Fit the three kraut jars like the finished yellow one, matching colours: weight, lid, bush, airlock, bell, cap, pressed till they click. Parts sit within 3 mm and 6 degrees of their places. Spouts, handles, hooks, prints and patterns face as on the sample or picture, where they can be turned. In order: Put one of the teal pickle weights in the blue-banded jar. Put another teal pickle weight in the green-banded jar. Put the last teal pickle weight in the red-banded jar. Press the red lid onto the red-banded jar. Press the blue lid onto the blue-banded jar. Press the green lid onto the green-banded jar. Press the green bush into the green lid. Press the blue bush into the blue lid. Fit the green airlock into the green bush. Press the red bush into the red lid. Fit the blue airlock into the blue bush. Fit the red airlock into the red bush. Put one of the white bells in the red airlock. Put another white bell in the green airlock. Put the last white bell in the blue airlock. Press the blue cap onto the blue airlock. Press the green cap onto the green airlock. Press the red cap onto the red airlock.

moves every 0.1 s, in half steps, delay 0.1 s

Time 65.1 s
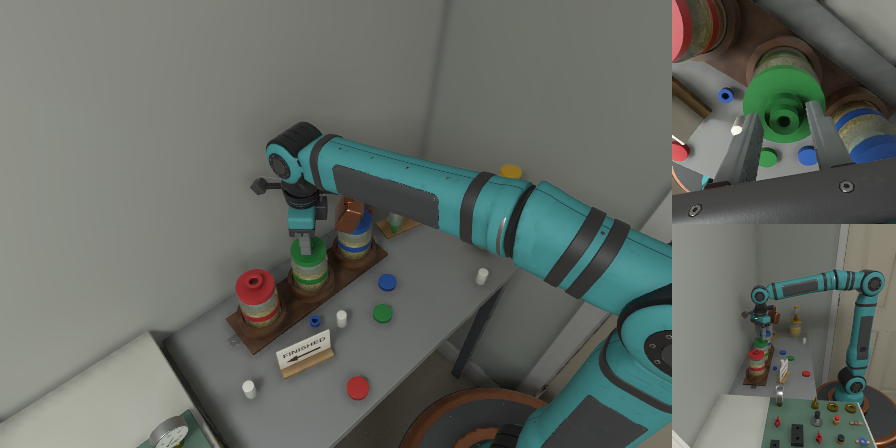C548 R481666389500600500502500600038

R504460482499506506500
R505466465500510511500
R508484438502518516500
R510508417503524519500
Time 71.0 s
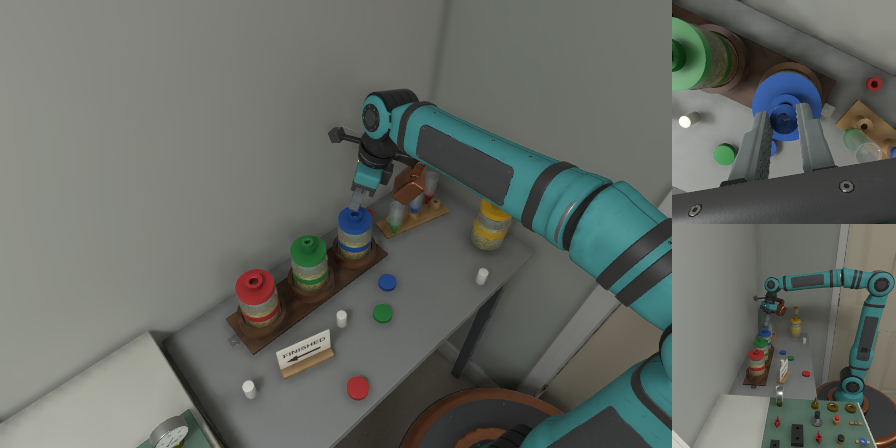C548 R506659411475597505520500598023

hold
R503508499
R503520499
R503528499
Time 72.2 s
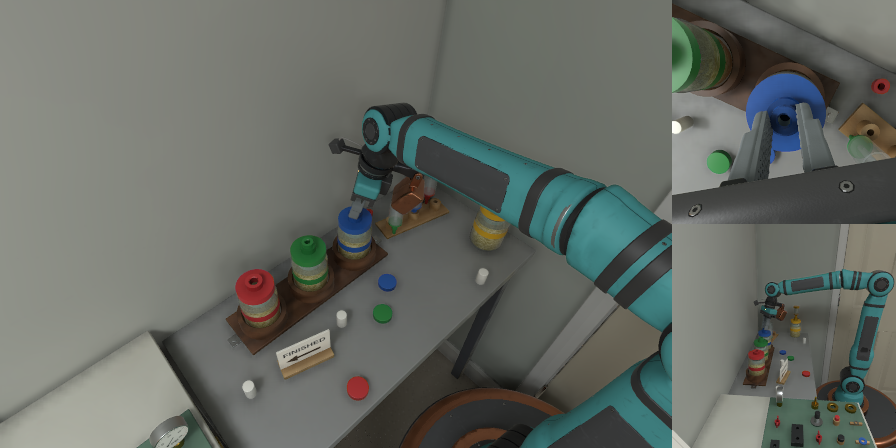C548 R506666411474596506520499598023

hold
hold
R499508497
R501496498
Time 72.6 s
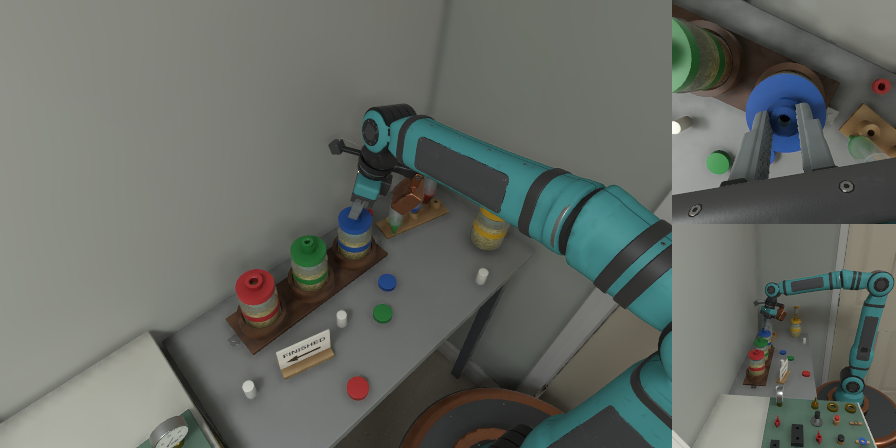C548 R506666411474596506520499598022

R501492498
hold
hold
hold
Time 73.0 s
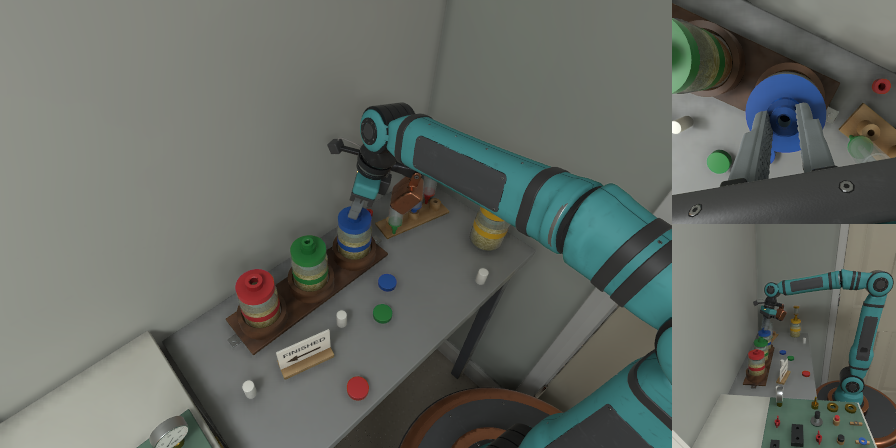C548 R506666411475597505520500598022

R502494496500500500516
R502496496
hold
hold
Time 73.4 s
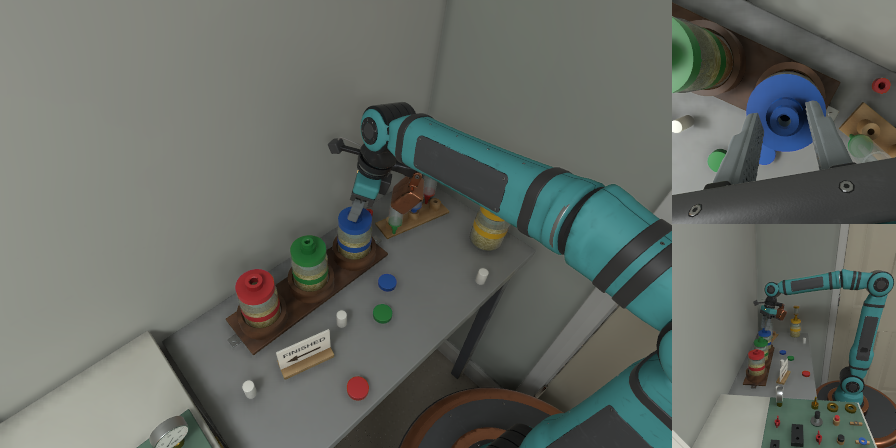C548 R506666411475597505520500598038

hold
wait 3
R503486499
R504472502
R514462508500498496500
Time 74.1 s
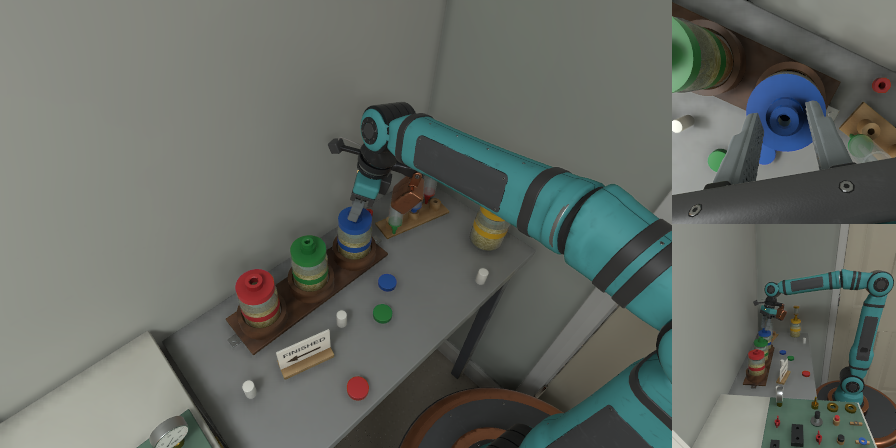C548 R506664411475597505520500598038

R528466517498496490500
R552482531496494485500
R572498545495494481500
R588516554496492479500
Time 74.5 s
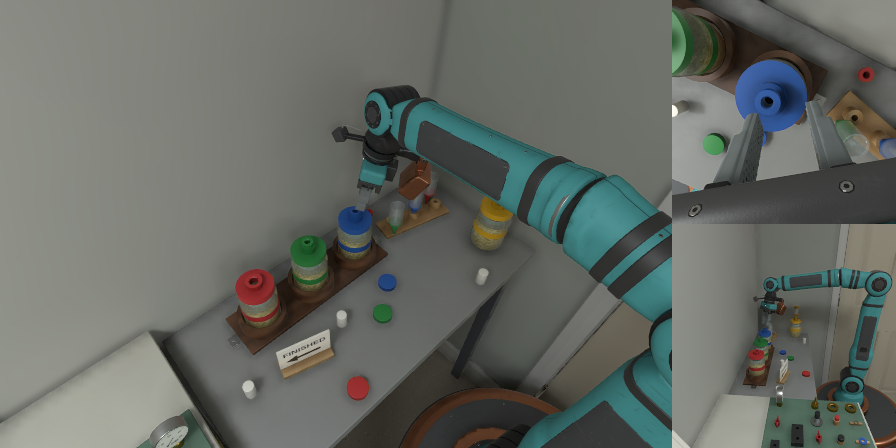C548 R514660416482598503517500599038

R591528555497492477500
R587540551497492477500
R576546546499494478517
R554546530498496484500
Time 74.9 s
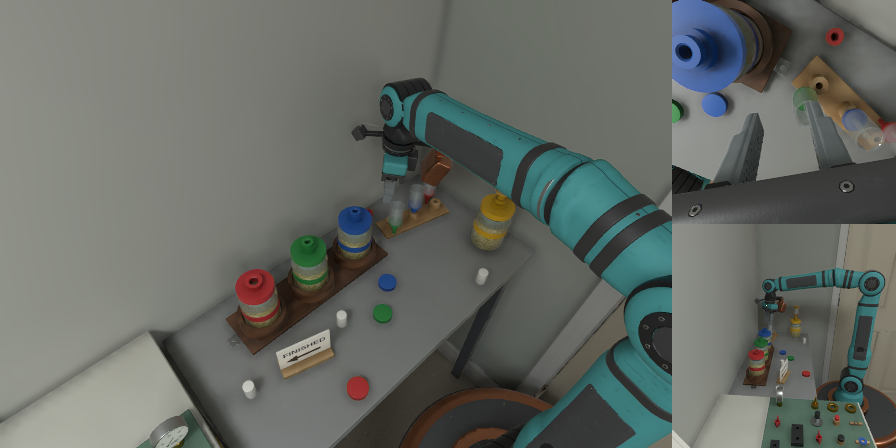C548 R529667426495600500512501599039

R531540518500496489500
R513524506
R504510500
hold
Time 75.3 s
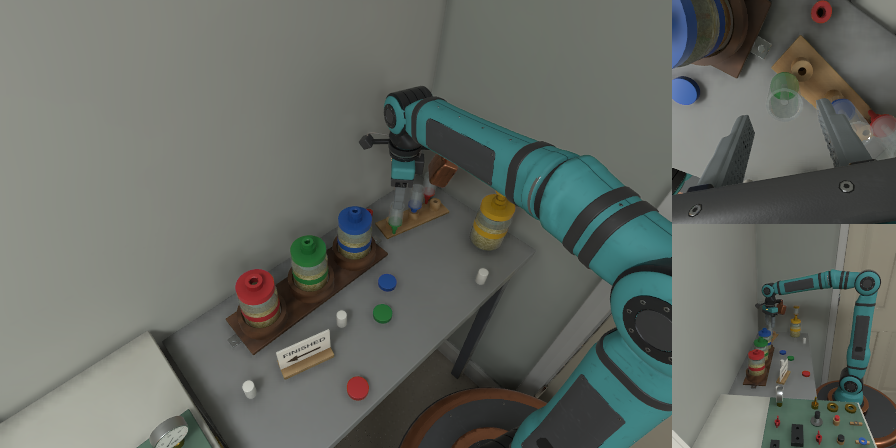C548 R533672428500600500510500599055

hold
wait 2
R501510498
R501524498
R501548498
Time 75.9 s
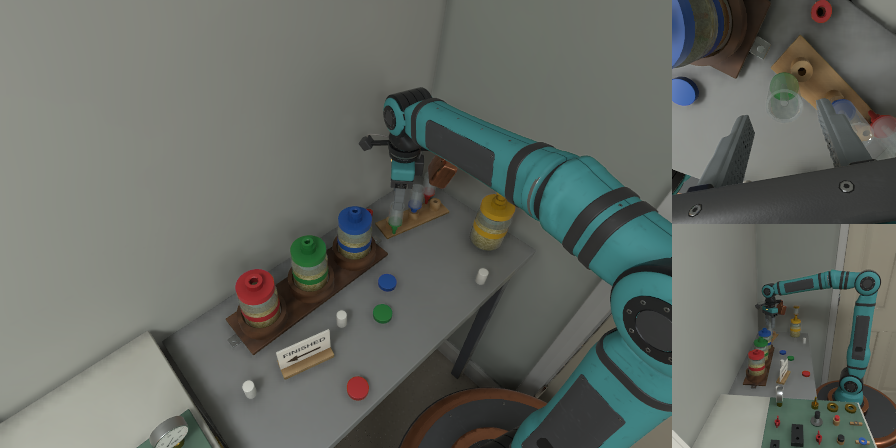C548 R533674428500600500511500599055

R501560498
R501556498
R501540498
R501520498
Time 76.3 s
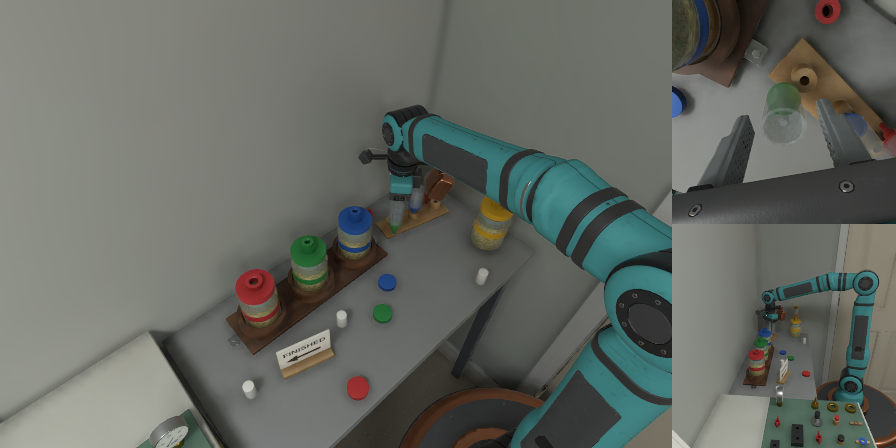C548 R533684428500600500511500599055

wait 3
R499496497500500500460
R499496497500500500460
R499498497500500500460
R501498498
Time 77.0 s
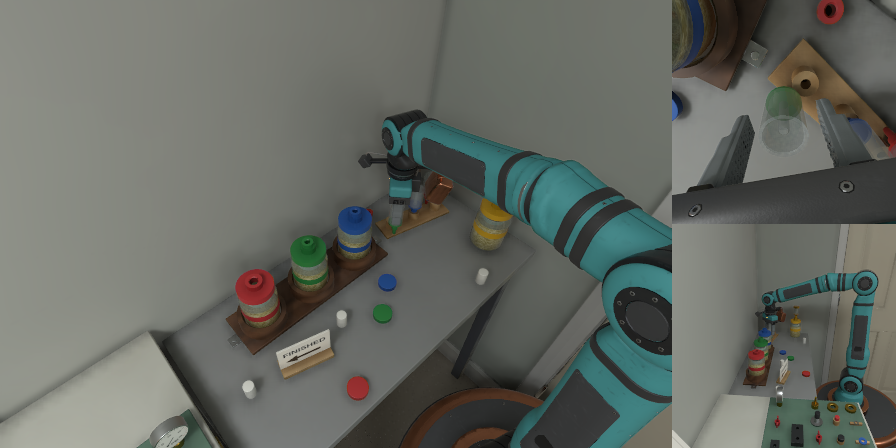C548 R533685428500600500511500599055

hold
R502496496500500500460
R502496496500500500465
hold
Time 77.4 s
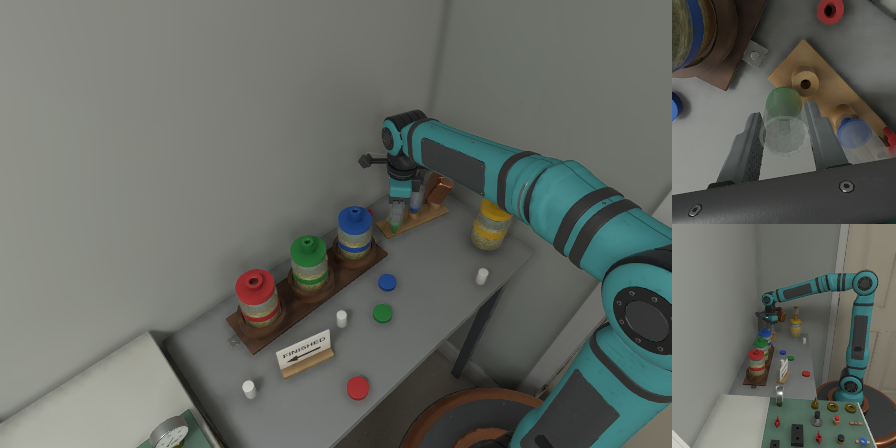C548 R533685428500600500511500599035

R501498498
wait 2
R501484498
R501470498
R499450497
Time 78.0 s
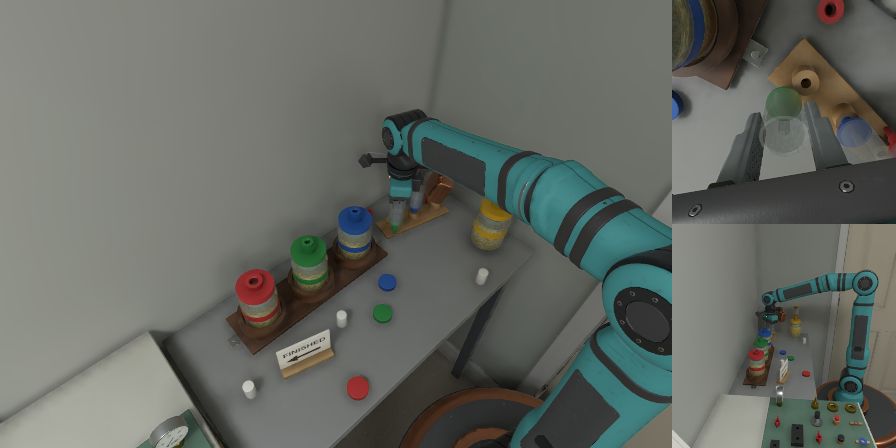C548 R533683428500600500511500599035

R498438495
R494416489
R487398479
R473388462500498500500
